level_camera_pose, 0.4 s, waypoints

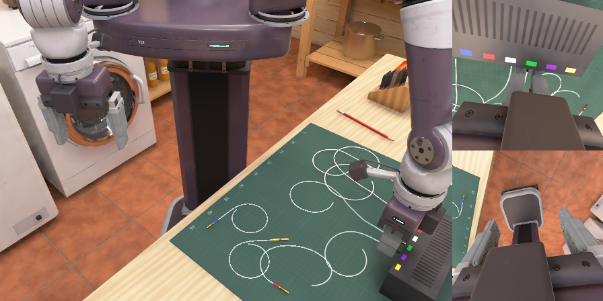R -229 386 494, 0 100 0, -99 0 11, 94. L 275 536 384, -2 100 2, -66 0 -75, 14. Camera 582, -1 65 76, 100 1 0
R443596373500600500401500511094 L569634346498600502434500425014

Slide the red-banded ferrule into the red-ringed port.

R443596374500600500401500511094 L567631347498600502434500425034
